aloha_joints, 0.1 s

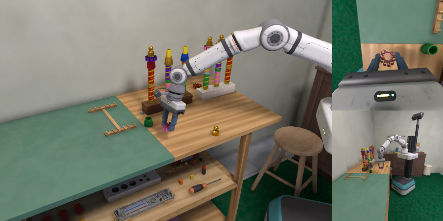R joints -12 64 59 14 48 131, 780 189 856, 13 21 -97, 79 -61 -3, 44. Torso joints 531. Base. Camera 498 1214 1547, 24 -83 -50, -96 -28 1
[-0.203, 1.118, 1.038, 0.244, 0.831, 2.281, 0.40, 0.531, 0.000, 0.000, 0.000]

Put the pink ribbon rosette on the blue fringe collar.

[-0.130, 1.040, 1.074, 0.239, 0.934, 2.284, 0.39, 0.531, 0.000, 0.000, 0.000]
